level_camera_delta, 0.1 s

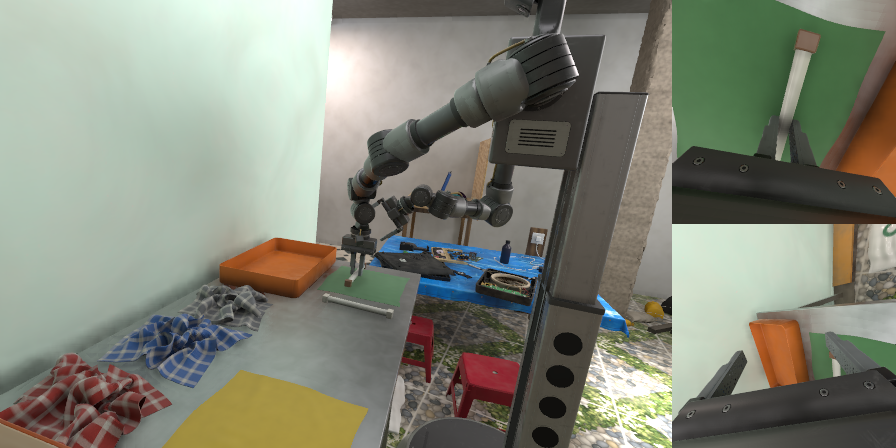R 170 285 1329, -71 64 29, 61 77 -19, 110. L 104 416 1166, 0 100 1, -95 0 32, 16. Base. Camera 452, 2 21 98, 100 -8 0

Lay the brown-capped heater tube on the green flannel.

R500500500 L500510500500500500499 B500500500
